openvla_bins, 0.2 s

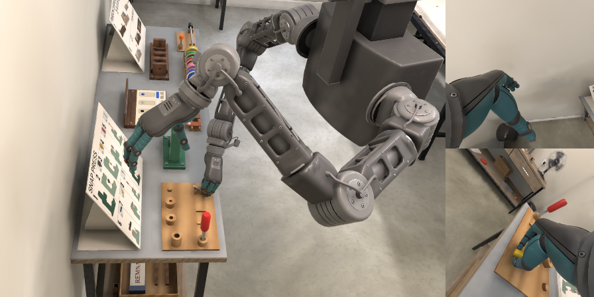R -56 149 1802, -39 72 58, 14 67 -73, 10, tips 15 29 124, 15 64 126, 6 43 74, -10 41 66. L -129 5 1006, -12 75 65, 90 -20 39, 96, tips 15 12 123, 21 -106 124, 4 -106 125, -13 -107 122. Base. Camera 1319, 12 -75 -65

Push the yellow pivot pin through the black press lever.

128 128 128 128 128 128 7 128 131 128 128 125 128 128 128 128 128 128 128 128 128 128 128 128 128 255 128 128 128 128 128 128 128 128 128 128 128 128 128 128 128
